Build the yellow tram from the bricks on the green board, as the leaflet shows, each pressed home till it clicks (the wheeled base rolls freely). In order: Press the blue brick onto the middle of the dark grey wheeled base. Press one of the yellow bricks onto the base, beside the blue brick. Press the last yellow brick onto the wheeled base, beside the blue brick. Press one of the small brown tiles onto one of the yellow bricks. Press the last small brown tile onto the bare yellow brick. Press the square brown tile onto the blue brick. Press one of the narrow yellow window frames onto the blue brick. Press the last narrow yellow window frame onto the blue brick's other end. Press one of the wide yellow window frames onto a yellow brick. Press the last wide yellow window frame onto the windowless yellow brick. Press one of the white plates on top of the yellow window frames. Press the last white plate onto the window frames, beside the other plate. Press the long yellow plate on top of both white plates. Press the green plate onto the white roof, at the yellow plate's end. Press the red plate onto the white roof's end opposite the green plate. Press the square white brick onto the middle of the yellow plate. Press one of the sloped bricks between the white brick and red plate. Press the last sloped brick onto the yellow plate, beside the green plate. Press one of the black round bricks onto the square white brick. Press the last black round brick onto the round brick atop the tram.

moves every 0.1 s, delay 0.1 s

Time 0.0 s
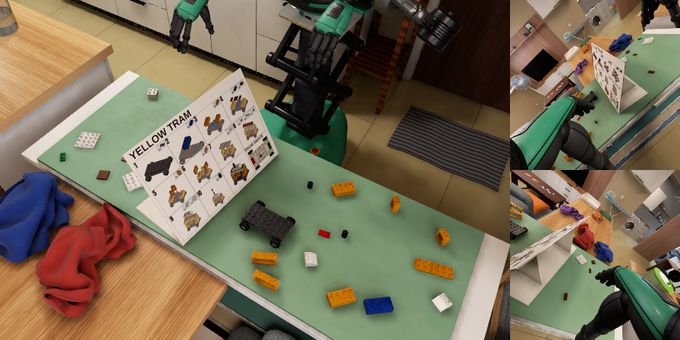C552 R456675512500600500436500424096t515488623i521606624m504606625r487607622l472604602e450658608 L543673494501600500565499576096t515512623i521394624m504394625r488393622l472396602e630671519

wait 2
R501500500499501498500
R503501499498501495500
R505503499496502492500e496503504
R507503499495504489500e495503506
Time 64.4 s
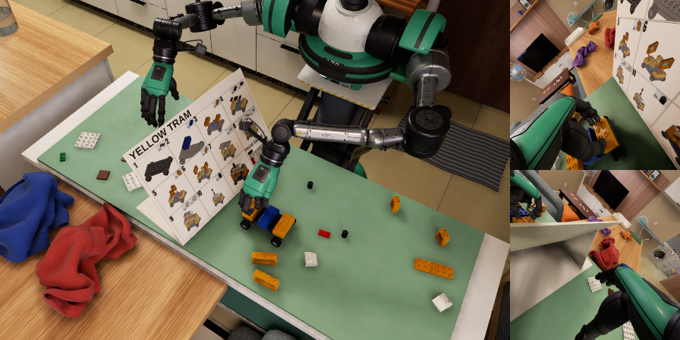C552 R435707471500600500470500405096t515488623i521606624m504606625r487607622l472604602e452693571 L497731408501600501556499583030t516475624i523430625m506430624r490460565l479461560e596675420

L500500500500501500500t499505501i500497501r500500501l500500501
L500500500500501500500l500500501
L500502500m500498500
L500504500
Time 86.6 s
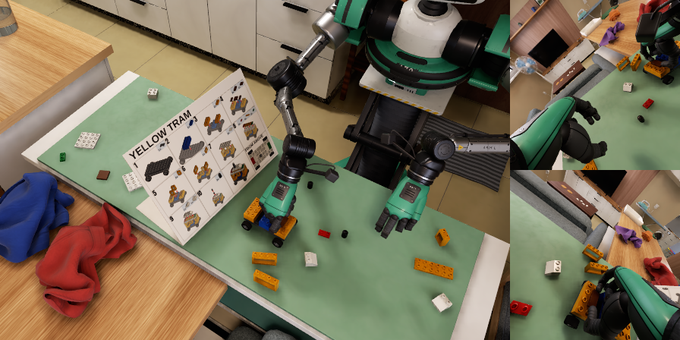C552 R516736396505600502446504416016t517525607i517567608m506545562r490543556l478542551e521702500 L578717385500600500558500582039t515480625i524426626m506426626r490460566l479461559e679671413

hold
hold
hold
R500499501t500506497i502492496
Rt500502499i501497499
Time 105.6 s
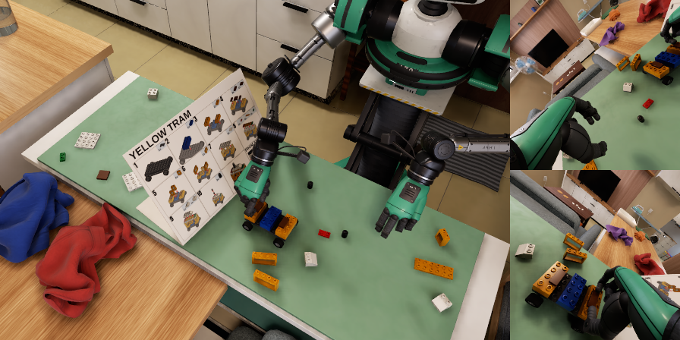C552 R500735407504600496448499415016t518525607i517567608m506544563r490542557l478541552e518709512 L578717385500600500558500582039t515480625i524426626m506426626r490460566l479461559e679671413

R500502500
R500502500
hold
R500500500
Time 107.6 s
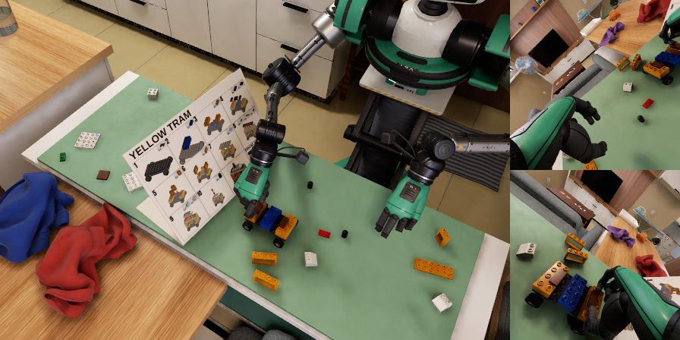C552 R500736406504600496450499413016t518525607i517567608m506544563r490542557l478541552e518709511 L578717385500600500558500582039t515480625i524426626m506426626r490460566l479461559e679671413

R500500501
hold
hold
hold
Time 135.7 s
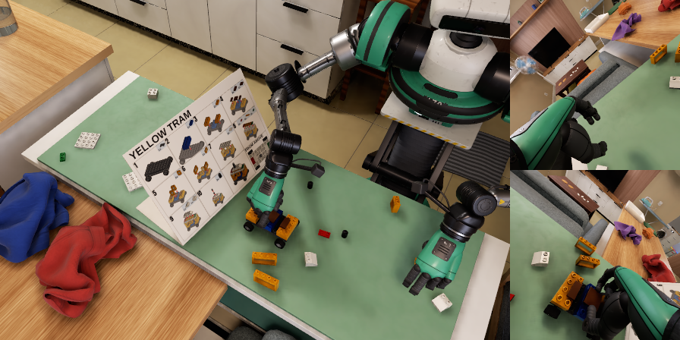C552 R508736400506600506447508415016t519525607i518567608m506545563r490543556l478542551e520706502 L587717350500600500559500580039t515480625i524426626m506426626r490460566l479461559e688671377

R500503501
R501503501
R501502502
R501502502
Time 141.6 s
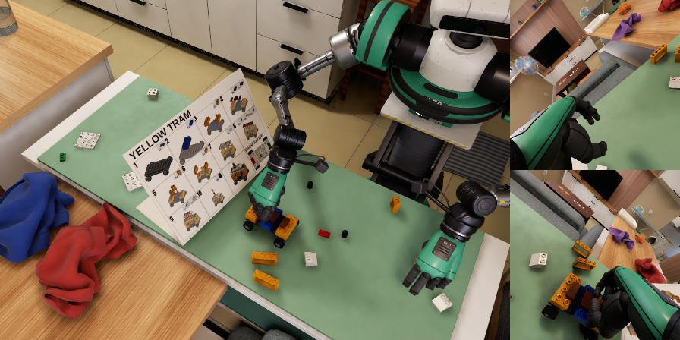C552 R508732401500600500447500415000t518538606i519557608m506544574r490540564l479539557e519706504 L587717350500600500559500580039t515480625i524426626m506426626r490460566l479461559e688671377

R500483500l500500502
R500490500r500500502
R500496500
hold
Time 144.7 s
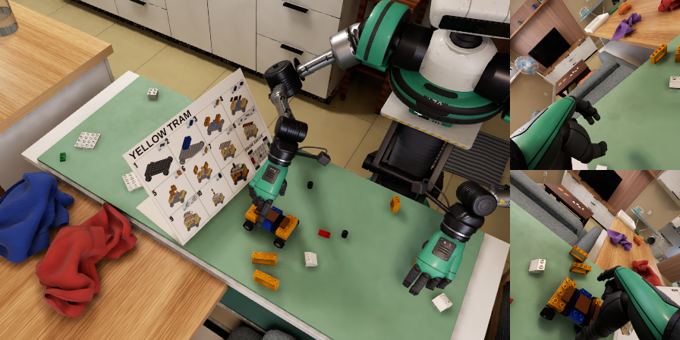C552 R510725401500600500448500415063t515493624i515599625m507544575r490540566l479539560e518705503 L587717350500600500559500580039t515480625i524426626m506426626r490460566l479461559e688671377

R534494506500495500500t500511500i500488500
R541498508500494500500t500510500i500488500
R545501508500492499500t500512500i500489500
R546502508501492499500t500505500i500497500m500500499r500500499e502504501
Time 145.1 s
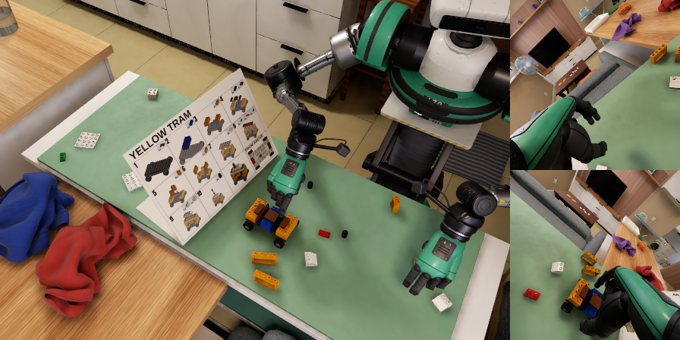C552 R525723404499600499455499411038t515509625i515581625m507544575r490540566l479539560e519706504 L587717350500600500559500580039t515480625i524426626m506426626r490460566l479461559e688671377

R546503508501492500500t501510499i501493499m500500497r500501498l500500498e503504498
R546502507500493500500t500501500i500498500m499500500r499500500l501500500e504506496
R547502508500493499500t500503500m500500501l501500500
R547502508500492499500t500503500i500496500m500500501r500500501
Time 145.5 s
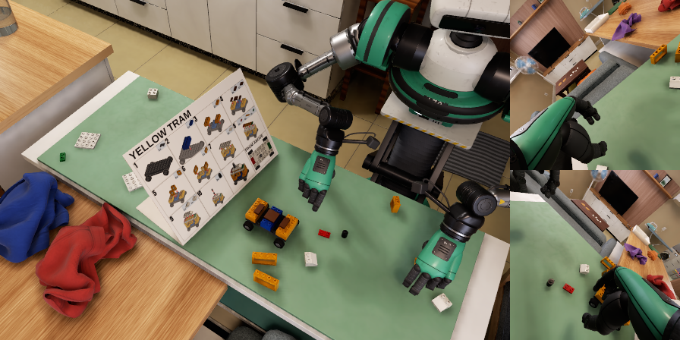C552 R545724407500600500465499406027t515517624i515575625m506544573r490540565l479539559e521709502 L587717350500600500559500580039t515480625i524426626m506426626r490460566l479461559e688671377

R546503508500492500500t501511498i501489498m500500497r500501498l500500498
R546503508500492500500t500501500i500501500m500499500r500501500l499500500
R547503508501492499500t500497500m500500501l500500501
R547503508501492499500t499494501i499507501r500500501l500500501
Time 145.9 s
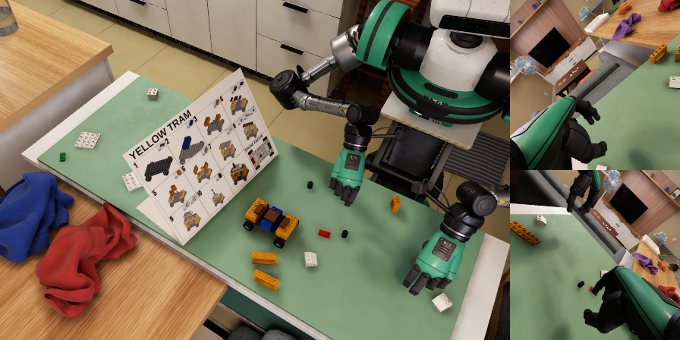C552 R565725411500600499477499403020t516522624i516571625m506543573r490541565l478539559e525713497 L587717350500600500559500580039t515480625i524426626m506426626r490460566l479461559e688671377

R546502507500493500500
R545503507500493500500
R544505507500493500500
R538508507500493500500
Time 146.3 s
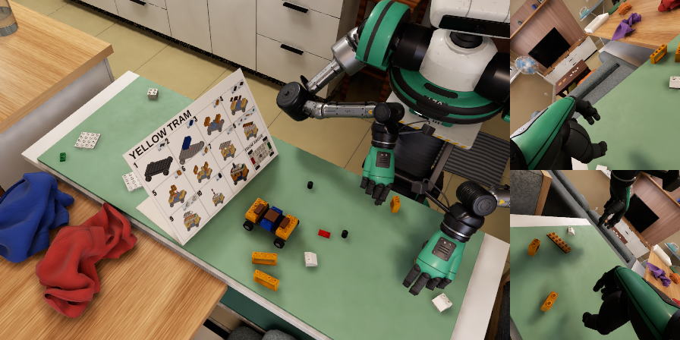C552 R585727414500600500487500401027t515518625i515576625m506544574r490541566l478539559e532718488 L587717350500600500559500580039t515480625i524426626m506426626r490460566l479461559e688671377

R531511506500494500500
R520514504
R510514502500498499500
R503509501
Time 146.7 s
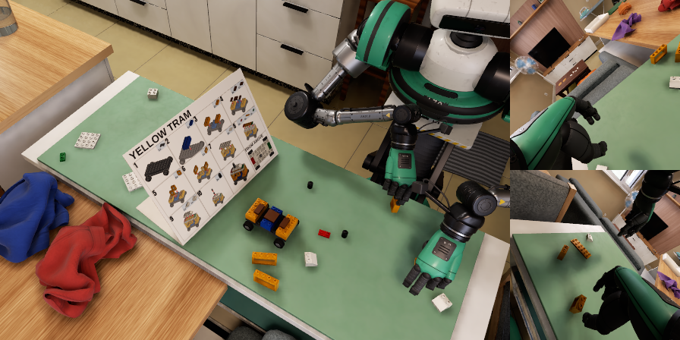C552 R596732416500600500494500400027t515518625i515576625m506544574r490541566l478539559e535721487 L587717350500600500559500580039t515480625i524426626m506426626r490460566l479461559e688671377

hold
hold
hold
R501503499500501500500
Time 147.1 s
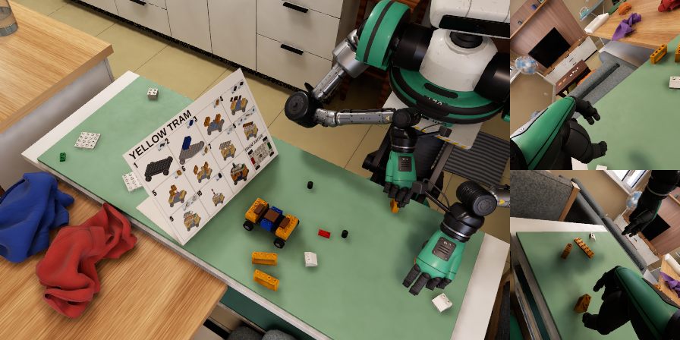C552 R597733417500600500495500400027t515518625i515576625m506544574r490541566l478539559e535721488 L587717350500600500559500580039t515480625i524426626m506426626r490460566l479461559e688671377

R502507499
R502511499500501500500e499500501
R500513500
R499513500
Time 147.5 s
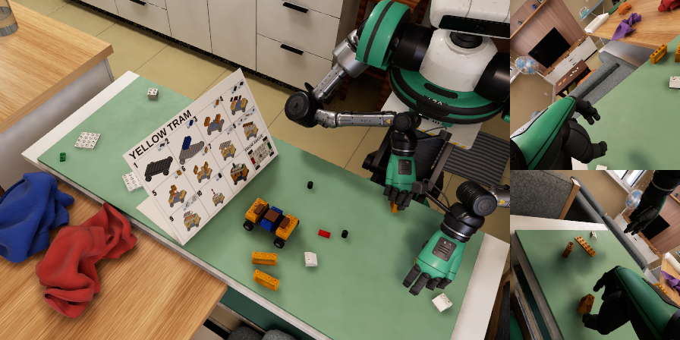C552 R597738416500600500493500400027t515518625i515576625m506544574r490541566l478539559e535722489 L587717350500600500559500580039t515480625i524426626m506426626r490460566l479461559e688671377

R500512500
R500511500
R500510501
R500509501
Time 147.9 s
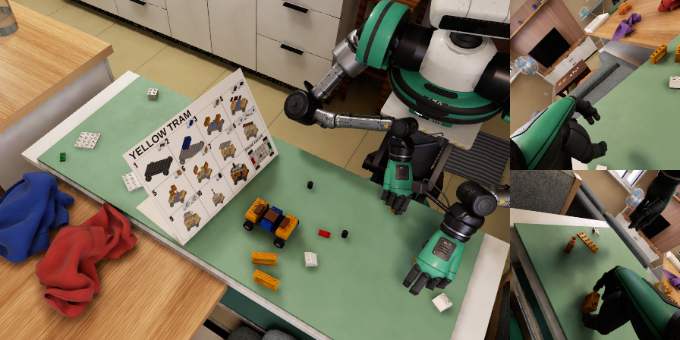C552 R597743416500600500493500400027t515518625i515576625m506544574r490541566l478539559e535723491 L587717350500600500559500580039t515480625i524426626m506426626r490460566l479461559e688671377

R500508500
hold
hold
hold
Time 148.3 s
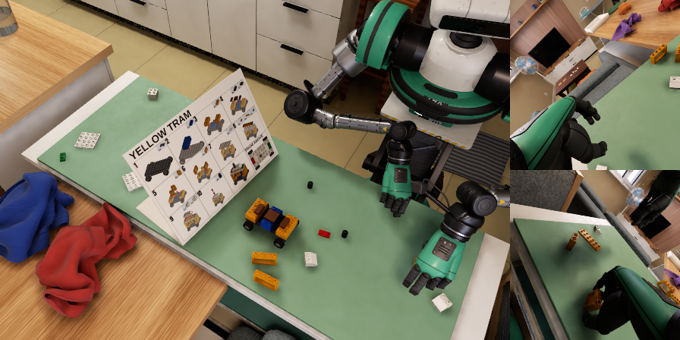C552 R597745416500600500493500400027t515518625i515576625m506544574r490541566l478539559e535723492 L587717350500600500559500580039t515480625i524426626m506426626r490460566l479461559e688671377

R500500500t500506500i500495500
hold
Rt500506500
Rt500505500i500495500
Rt500501500
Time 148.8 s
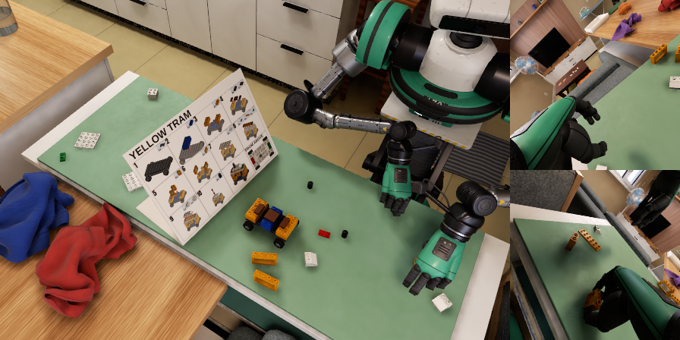C552 R597745416500600500493500400019t515523625i515571625m506544574r490541566l478539559e535723493 L587717350500600500559500580039t515480625i524426626m506426626r490460566l479461559e688671377

Rt500499500i500495500
Rt500504499
Rt501514497i502489497m500500498r500500498l501500498
Rt502522494i503482494m500500497r500500497
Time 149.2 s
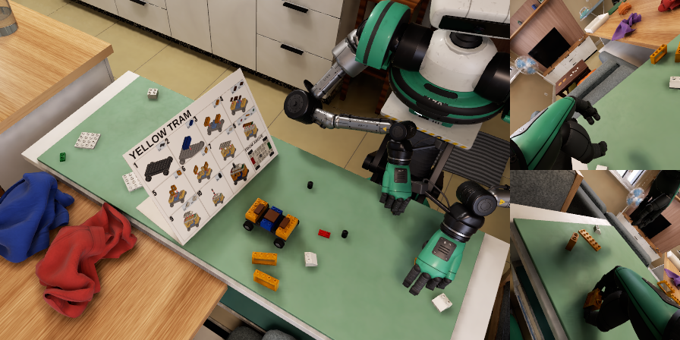C552 R597745416500600500493500400016t515525624i515568625m506544574r490541566l479539559e535723493 L587717350500600500559500580039t515480625i524426626m506426626r490460566l479461559e688671376

Rt502523493i503479493m500500497l501500497
Rt502523493i503478493m500500497r500500497
Rm500500497r500500497l501500498
Rm500500497l500500498
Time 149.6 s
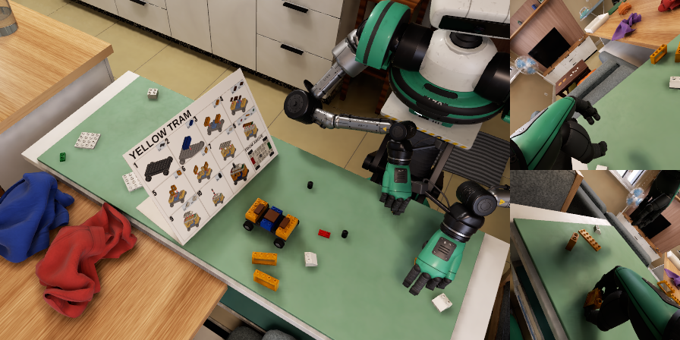C552 R597745416500600500493500400014t515527624i516567625m506544570r490540562l479539556e535723493 L587717350500600500559500580039t515480625i524426626m506426626r490460566l479461559e688671377

Rm500500497r500500497l500500498
hold
R501497500m500500497r500501497l500501498
R501494500
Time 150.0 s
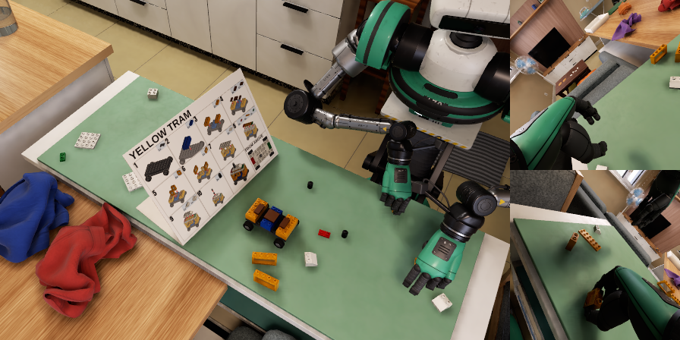C552 R597745416500600500493500400014t515527624i516567625m506544567r490541559l479540554e535723492 L587717350500600500559500580039t515480625i524426626m506426626r490460566l479461559e688671377

R500491500m500500497r500501498l500501498
R499490500
R500489500t503522493m500501498r500501498l500501499
R500492500
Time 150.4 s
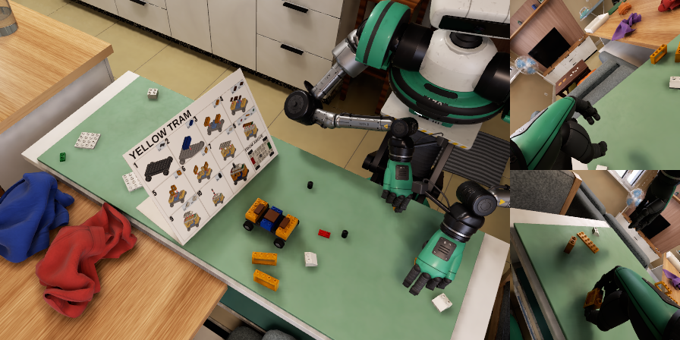C552 R597741416500600500493500400014t515527624i516567625m506544564r490542557l478541552e535722490 L587717350500600500559500580039t515480625i524426626m506426626r490460566l479461559e688671377

R500496501
hold
hold
hold
R495493499500499501500
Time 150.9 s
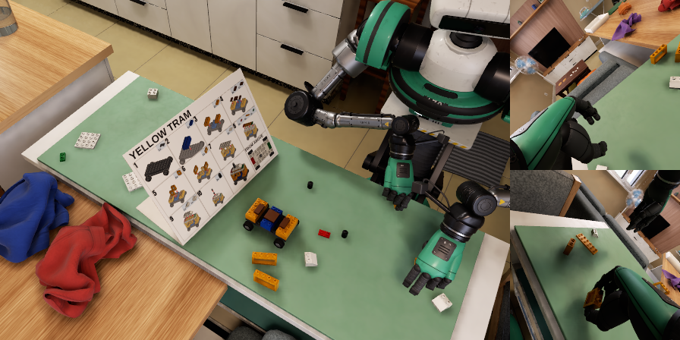C552 R597740416500600500493500400014t516527624i516567625m506545563r490542556l478541551e535722490 L587717350500600500559500580039t515480625i524426626m506426626r490460566l479461559e688671377

R488486498500496500500
R475484497500491500500
R463487496501487500500
R455489496500484500500
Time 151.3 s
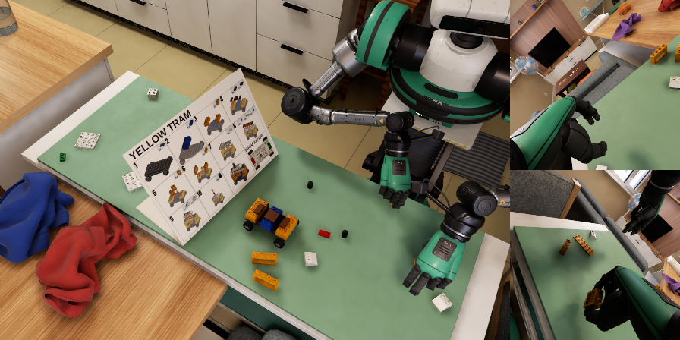C552 R590735415500600500503500400014t516527624i516567625m506545563r490542556l478541551e528717494 L588717350500600500559500580039t515480625i524426626m506426626r490460566l479461559e688671376

R452491495500483500500
R451491495500483500500
R451491495500483500500
R451491495499483499500
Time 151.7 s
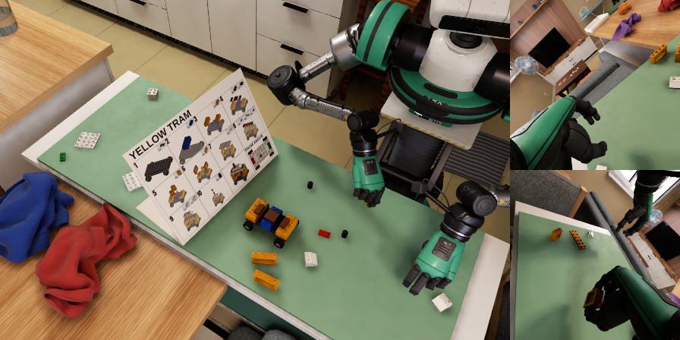C552 R569731413499600500528500404014t516527624i516567625m506545563r490542556l478541551e519706506 L587717350500600500559500580039t515480625i524426626m506426626r490460566l479461559e688671377

R451492495500483499500
R451492495500482500500
R451492495500482500500
R451492495500483500500
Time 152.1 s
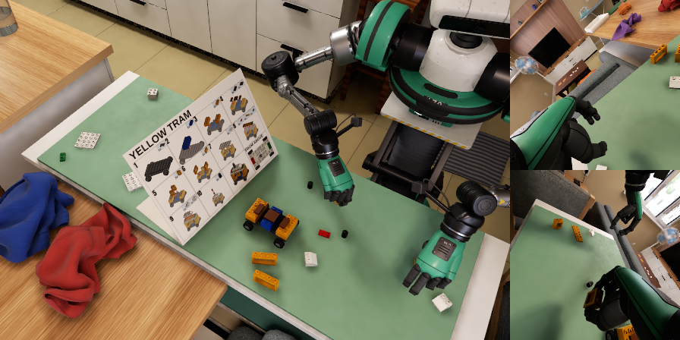C552 R547727410500600499551500414014t516527624i516567625m506545563r490542556l478541551e516700509 L587717350500600500559500580039t515480625i524426626m506426626r490460566l479461559e688671377

R451492495499483500500
R452493495499482500500
R452494495500482501500
R456498495500484501500
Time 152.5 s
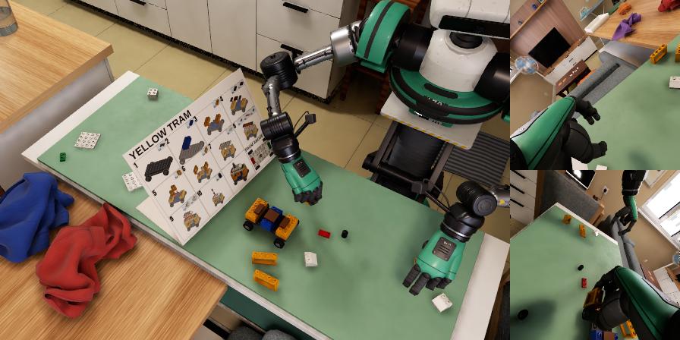C552 R526724408501600499572498430014t516527624i516567625m506545563r490542556l478541551e515698501 L587717350500600500559500580039t515480625i524426626m506426626r490460566l479461559e688671377

R463504496500487501500
R476509498500491501500
R488512499t504522493r499501500l500501499
R496509500500499500500
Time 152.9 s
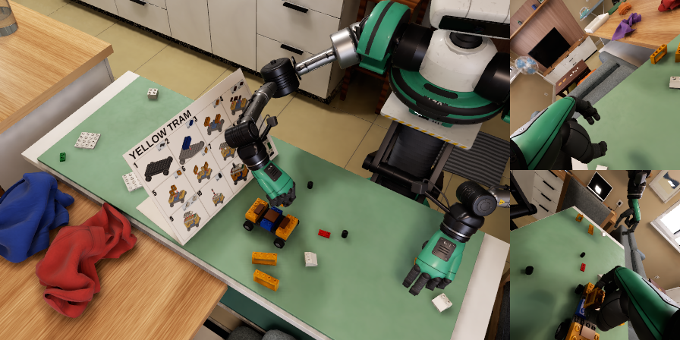C552 R512726406501600499582499443014t516527624i516567625m506545563r490542556l478541551e516697494 L587717350500600500559500580039t515480625i524426626m506426626r490460566l479461559e688671377

hold
hold
hold
hold
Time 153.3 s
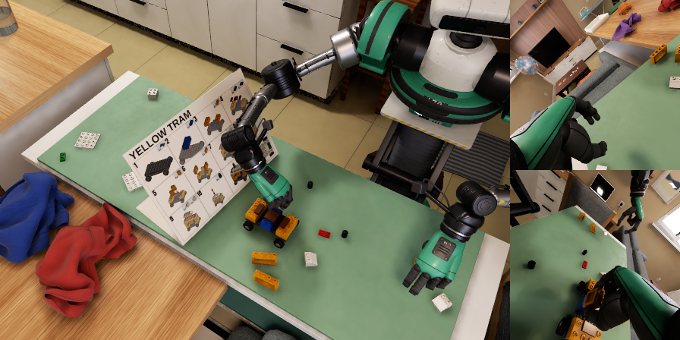C552 R512728406501600499583499444014t518527624i516567625m506545563r490543556l478542551e516697494 L587717350500600500559500580039t515480625i524426626m506426626r490460566l479461559e688671377

R500502501500499501500
R500504501
R501505500t501522493
R501505500
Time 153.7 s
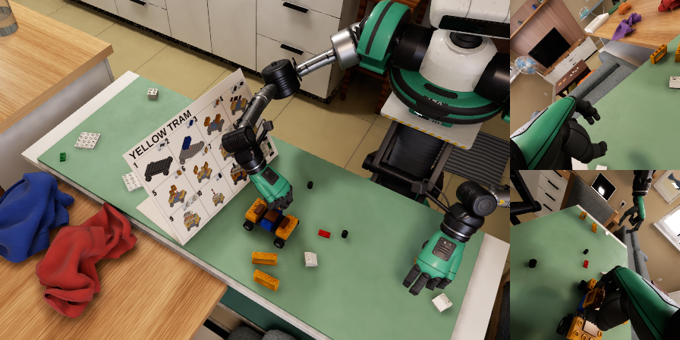C552 R512729406500600499583499444014t518527624i516567625m506545563r490543556l478542551e516697494 L587717350500600500559500580039t515480625i524426626m506426626r490460566l479461559e688671377

R500504500
R500502500
R500501500
R500501500
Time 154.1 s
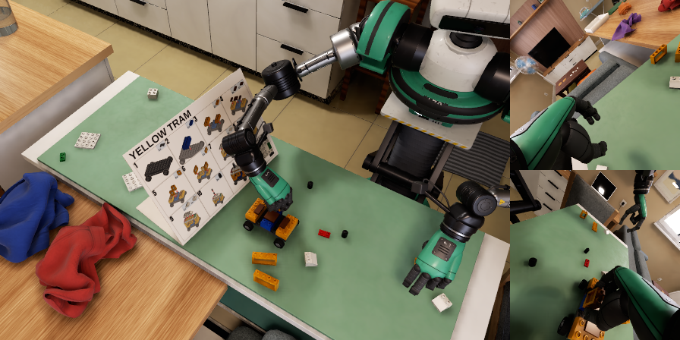C552 R512731406500600499583499444014t517527624i516567625m506545563r490543556l478542551e516698494 L587717350500600500559500580039t515480625i524426626m506426626r490460566l479461559e688671377

R500502500
R500502500
R500502500
hold
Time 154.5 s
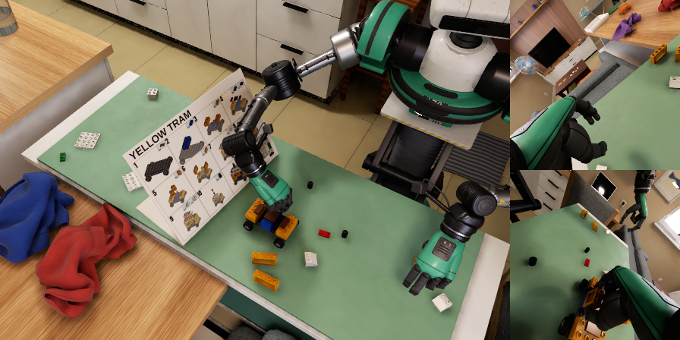C552 R512732406500600499583499444014t517527624i516567625m506545563r490543556l478542551e516698494 L587717350500600500559500580039t515480625i524426626m506426626r490460566l479461559e688671377

R500502501
R500500500
hold
hold
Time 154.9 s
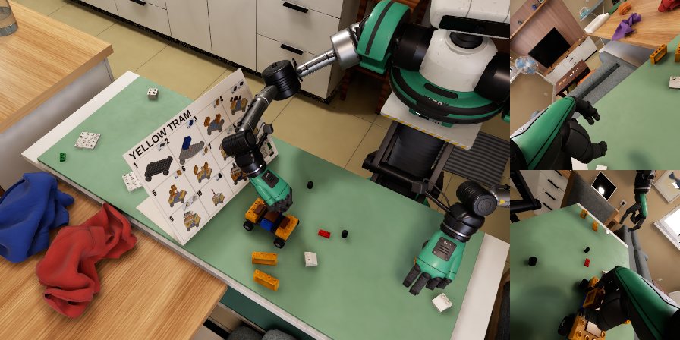C552 R512732406500600499583499444014t517527624i516567625m506545563r490543556l478542551e516698494 L587717350500600500559500580039t515480625i524426626m506426626r490460566l479461559e688671377

hold
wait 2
R500499501
R500498500t500522493
R501498498500499500500
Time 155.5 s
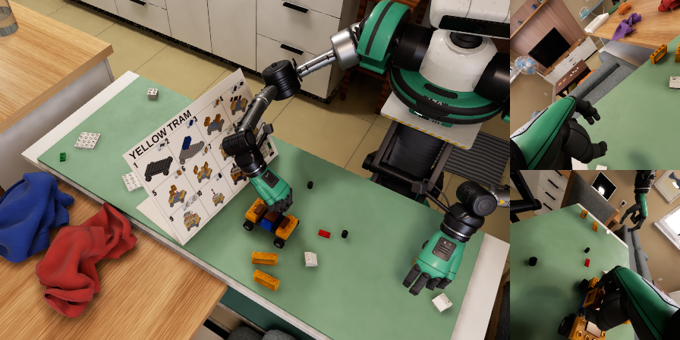C552 R512731406500600499583499444014t517527624i516567625m506545563r490543556l478542551e516698494 L587717350500600500559500580039t515480625i524426626m506426626r490460566l479461559e688671376

R501498497
R501499498
hold
R500501500
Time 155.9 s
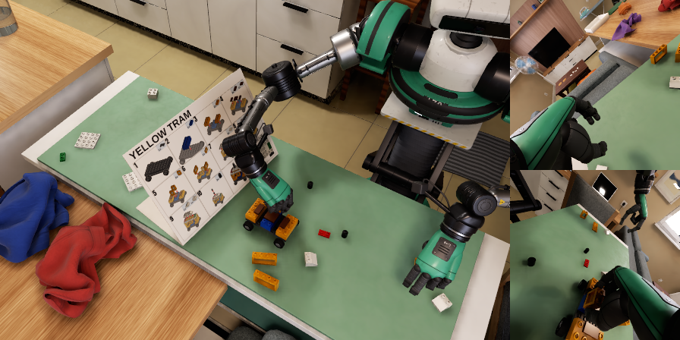C552 R512731405500600499584499445014t515527624i516568625m506545563r490543556l478542551e517698493 L587717350500600500559500580039t515480625i524426626m506426626r490460566l479461559e688671376

R500503500
R500503499
R499501499t503521493
R499501499
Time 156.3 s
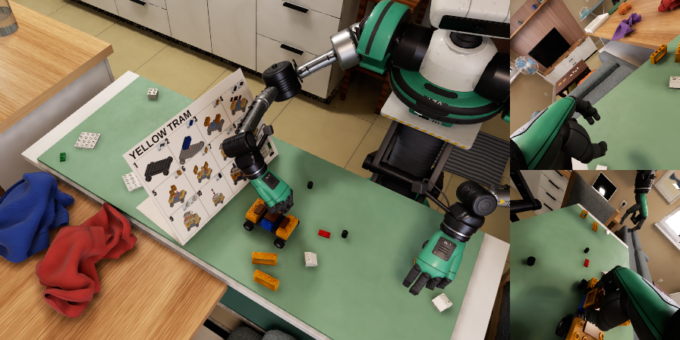C552 R512732405500600499584499445014t516527624i516567625m506545563r490543556l478542551e517698493 L588717350500600500559500580039t515480625i524426626m506426626r490460566l479461559e688671377

R499502499
hold
R501501501
R501500501
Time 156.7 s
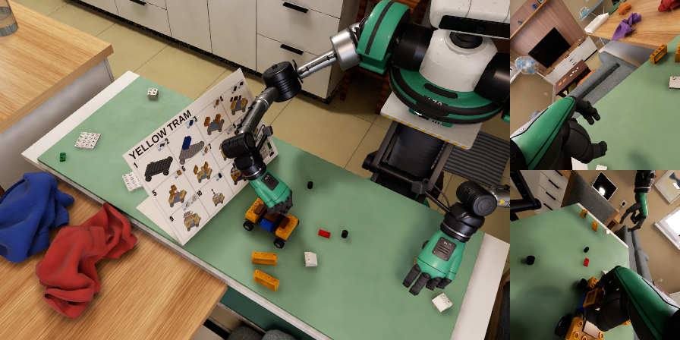C552 R512732405500600499584499445014t517527624i516567625m506545563r490543556l478542551e517698493 L587717350500600500559500580039t515480625i524426626m506426626r490460566l479461559e688671377

hold
hold
hold
R500502500
R500504500
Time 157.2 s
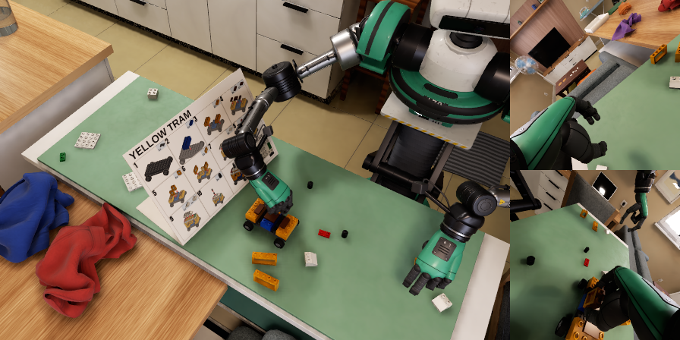C552 R512732405500600499584499445014t517527624i516567625m506545563r490543556l478542551e517698493 L587717350500600500559500580039t515480625i524426626m506426626r490460566l479461559e688671376

R500506501
R500507501
R500507500
R500509500
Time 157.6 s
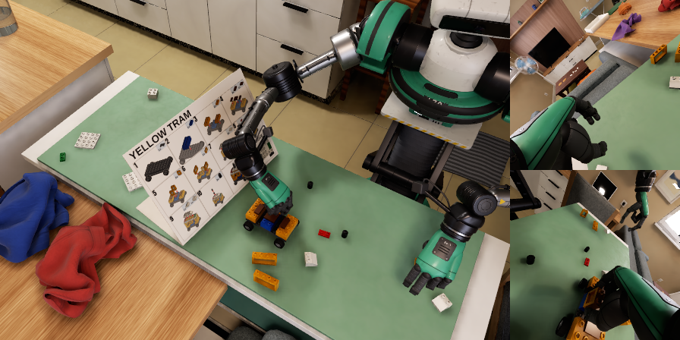C552 R512733405500600498583499445014t516527624i516567625m506545563r490543556l478542551e517699493 L588717350500600500559500580039t515480625i524426626m506426626r490460566l479461559e688671377

R500509501
hold
hold
hold
